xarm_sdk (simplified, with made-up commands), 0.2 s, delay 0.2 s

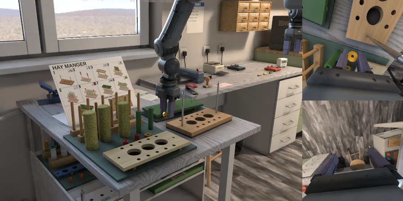R 254 -299 1043, 0 0 -100, 0 100 0, 94. L 318 503 841, 5 -2 -100, -98 -19 -5, 30. Base. Camera -559 1207 1253, 78 -55 -30, -58 -82 0
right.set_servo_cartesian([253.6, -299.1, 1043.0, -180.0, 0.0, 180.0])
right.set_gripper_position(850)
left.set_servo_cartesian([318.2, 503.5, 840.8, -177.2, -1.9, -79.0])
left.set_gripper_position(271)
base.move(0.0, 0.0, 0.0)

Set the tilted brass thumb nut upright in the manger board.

right.set_servo_cartesian([254.1, -298.7, 1043.0, -180.0, 0.0, 180.0])
left.set_servo_cartesian([319.3, 509.5, 849.3, -174.1, -9.8, -69.0])
left.set_gripper_position(198)
